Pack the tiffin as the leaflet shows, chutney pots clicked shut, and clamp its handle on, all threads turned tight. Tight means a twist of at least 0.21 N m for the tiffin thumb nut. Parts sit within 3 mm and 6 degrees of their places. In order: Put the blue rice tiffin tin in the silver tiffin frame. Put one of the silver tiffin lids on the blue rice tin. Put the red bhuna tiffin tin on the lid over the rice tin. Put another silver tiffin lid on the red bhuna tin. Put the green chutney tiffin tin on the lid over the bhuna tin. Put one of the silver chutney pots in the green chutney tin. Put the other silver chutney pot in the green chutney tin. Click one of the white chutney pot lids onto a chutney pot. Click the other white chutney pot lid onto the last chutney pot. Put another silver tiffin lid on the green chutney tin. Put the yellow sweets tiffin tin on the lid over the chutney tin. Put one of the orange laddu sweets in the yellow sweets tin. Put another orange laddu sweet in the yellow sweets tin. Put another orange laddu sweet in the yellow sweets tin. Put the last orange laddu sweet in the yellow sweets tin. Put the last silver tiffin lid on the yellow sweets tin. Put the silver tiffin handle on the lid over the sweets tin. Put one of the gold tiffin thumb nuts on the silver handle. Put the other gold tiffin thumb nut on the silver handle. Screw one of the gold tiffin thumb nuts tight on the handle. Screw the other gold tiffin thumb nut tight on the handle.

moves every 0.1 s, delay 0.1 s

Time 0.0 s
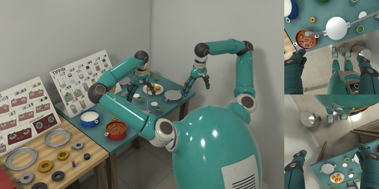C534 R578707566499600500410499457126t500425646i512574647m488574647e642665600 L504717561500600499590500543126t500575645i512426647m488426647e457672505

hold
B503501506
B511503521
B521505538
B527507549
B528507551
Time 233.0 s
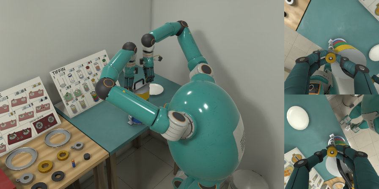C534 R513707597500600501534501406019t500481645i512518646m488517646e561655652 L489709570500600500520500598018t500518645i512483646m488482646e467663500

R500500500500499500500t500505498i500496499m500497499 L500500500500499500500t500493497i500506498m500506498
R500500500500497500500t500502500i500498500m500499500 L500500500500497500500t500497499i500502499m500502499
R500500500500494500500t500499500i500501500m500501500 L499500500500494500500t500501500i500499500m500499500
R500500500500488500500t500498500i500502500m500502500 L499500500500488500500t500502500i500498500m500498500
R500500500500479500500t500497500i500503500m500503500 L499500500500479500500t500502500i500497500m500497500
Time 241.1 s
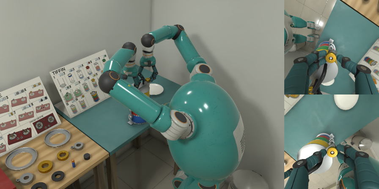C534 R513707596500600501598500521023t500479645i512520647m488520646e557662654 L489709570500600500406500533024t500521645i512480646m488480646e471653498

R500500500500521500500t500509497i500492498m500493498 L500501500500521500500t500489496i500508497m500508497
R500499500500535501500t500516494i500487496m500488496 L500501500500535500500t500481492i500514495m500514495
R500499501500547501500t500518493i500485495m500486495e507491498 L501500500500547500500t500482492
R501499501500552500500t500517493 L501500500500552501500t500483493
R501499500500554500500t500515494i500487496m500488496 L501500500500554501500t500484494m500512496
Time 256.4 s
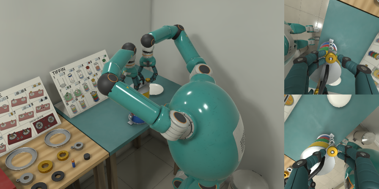C534 R513707596500600500599500513028t500477646i512522647m488522647e557662654 L489710570500600501409500540028t500524646i512478647m488478647e470656498

R500500500500495500500
R500501500
hold
R500500500500502500500t500502500i500499500m500498500 L500500500500502500500t500498500i500501500m500501500
R501500501500504500500t500510497i500493498m500492498 L500500500500504500500t500490497i500507498m500507498
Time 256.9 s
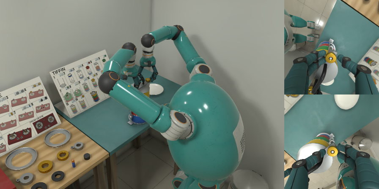C534 R513707596500600501598500522029t500476646i512522647m488522647e556663654 L489710570500600500405500532028t500524646i512478647m488478647e471653497

R501500501500509500500t500504500i500497500m500496500 L500500500500509500500t500496500i500503500m500504500
R500500501500516500500t500508497i500494498m500493498e504496500 L500500500500516500500t500492497i500506498m500506498
R500500501500527500500t500515494i500489497m500489496 L501500500500527500500t500485494i500511496m500512496
R500500501500542501500t500518492i500487495m500486494e506492498 L501500500499542501500t500480491i500515494m500515494
R500500501501551501500t500516493i500489496m500488495 L501500500499551501500t500482492i500513495m500513495
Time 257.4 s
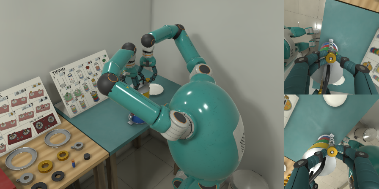C534 R513708596500600500599500487019t500482644i512518646m488517646e557662654 L489710570500600500422500563019t500518644i512482645m488482646e470656498

R501499501501553500500t500515494i500488496m500488496e507489497 L501499500500553500500t500483493i500512497
R501499501500554500500i500489496m500489496 L501499500500554500500t500484493m500512496
R501499501500554501500m500489497 L501500500500554501500i500511496
R501499501501541501500 L501500500500541501500t500485494i500510496m500511496
R501499500500519500500e504494498 L500499500500519500500t500486495i500510497m500510497
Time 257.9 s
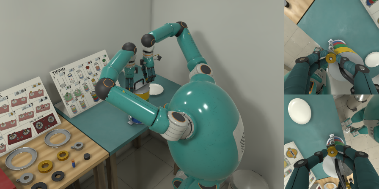C534 R513708597499600500543501410018t500482644i512518646m488517646e561657653 L489710570500600500510500600018t500518644i512483646m488483646e466663500

R501499500500505500500t500514495i500490497m500489496 L500500500500505500500t500487495i500509497
Rt500513495m500490496
Ri500491497 Lm500509497
R501500500500498500500t500507498i500495499m500495499 L500500500500499500500t500494498i500504499m500505499
R501500500500496500500t500501500i500499500m500500501 L500500500500496500500t500499500i500500501m500500501
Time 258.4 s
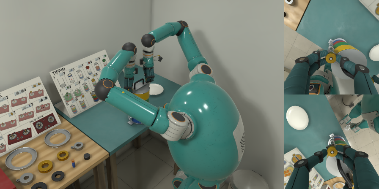C534 R513708597499600500534501406018t500482645i512518646m488517646e562656652 L489710570500600500519500598018t500518645i512483646m488482646e466664500

R500500500500491499500t500499500i500502500m500502500 L500500500500491500500t500501500i500498500m500499500
R500500500500484499500t500498500i500503500m500503500 L500500500500484500500t500503500i500497500m500497500
R500500500500472500500t500498499 L499500500500472500500m500498499e503492497
R500500500500457500500 L500500499500458499500
R500500499500449499500i500500499 L500499499501450499500
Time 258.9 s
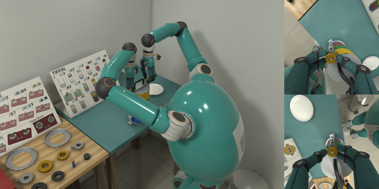C534 R513707597500600500565501424024t500479645i512521646m488520647e561657653 L489710570500600500484500599025t500521645i512480646m488479646e467662500

R500500499500447499500i500499500e494508502 L499500500500447500500e507485496
R499500499499446500500t500499501i500500501m500502500 L499500500500446500500t500501500i500499500m500499500
R500500499499446500500i500501501e495508502 L500500500500446500500
R500500500500458500500t500499501 L500499499501458499500t500501500i500499500
R500500500500480500500t500499500i500501500 L500499500501481499500i500499500
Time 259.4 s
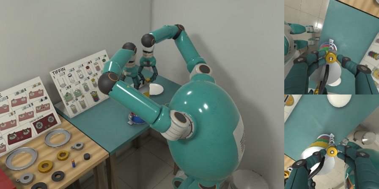C534 R513707596500600500599500513027t500477645i512521647m488522647e557662654 L489710570500600500408500540027t500522645i512478646m488479646e470655498

Rt500499500 L500501500500495500500t500501500
Ri500501500 L500500500m500499500
hold
hold
R500500500500503500500t500504500i500496500m500495500 L500500500500503500500t500497500i500504500m500503500
R500500500500506500500 L500500500500506500500t500496500i500505500
